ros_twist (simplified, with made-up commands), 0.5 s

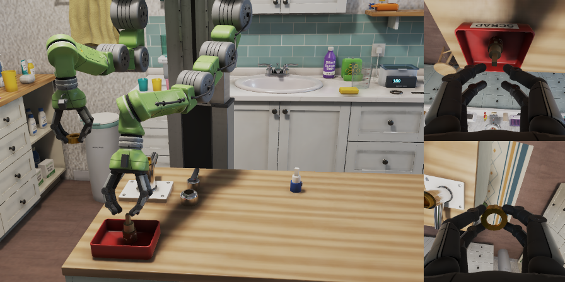R 554 -164 200, 0 0 -100, 41 -91 0, 27, tips 19 -21 146, 18 21 146, -18 23 145, -18 -24 146. L 751 103 105, 42 4 -91, -19 98 -4, 29, tips 18 23 147, 18 -22 146, -18 -22 147, -18 22 147. Base. Camera 1562 591 633, -89 -29 -36, -30 95 -2

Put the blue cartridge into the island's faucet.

right_twist: {linear: {x: 0.000, y: 0.001, z: 0.000}, angular: {x: 0.00, y: 0.00, z: 0.00}}
right_gripper: {position: 0.012}
right_thumb: {thumb_x: 0.000, thumb_y: 0.000, thumb_z: 0.000}
right_index: {index_x: 0.000, index_y: 0.000, index_z: 0.000}
right_middle: {middle_x: 0.000, middle_y: 0.002, middle_z: 0.000}
right_ring: {ring_x: 0.000, ring_y: 0.000, ring_z: 0.000}
left_twist: {linear: {x: -0.145, y: 0.125, z: 0.037}, angular: {x: 0.00, y: 0.14, z: -0.69}}
left_gripper: {position: 0.014}
left_thumb: {thumb_x: 0.000, thumb_y: -0.019, thumb_z: -0.005}
left_index: {index_x: 0.000, index_y: 0.024, index_z: -0.007}
left_middle: {middle_x: 0.000, middle_y: 0.024, middle_z: -0.007}
left_ring: {ring_x: 0.000, ring_y: -0.024, ring_z: -0.007}
cmd_vel: {linear: {x: 0.000, y: 0.000}, angular: {z: 0.000}}
